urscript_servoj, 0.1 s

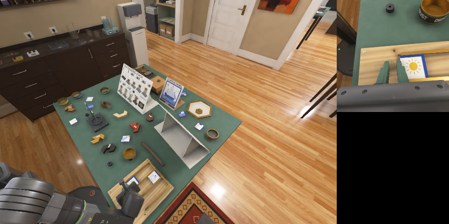R joints -37 67 74 -152 -71 -153, 356 417 855, -63 8 -78, 12 99 0, 16. Torso joints 530. Base. Camera 692 405 1728, -43 52 -73, 77 63 -1
servoj([-0.6428, 1.1718, 1.2969, -2.6580, -1.2379, -2.6705])
rq_move(219)
set_torso([0.530])
set_base([0.000, 0.000, 0.0000])

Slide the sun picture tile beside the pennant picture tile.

servoj([-0.6718, 1.1965, 1.2302, -2.6453, -1.2645, -2.6334])
set_base([0.000, 0.000, 0.0001])
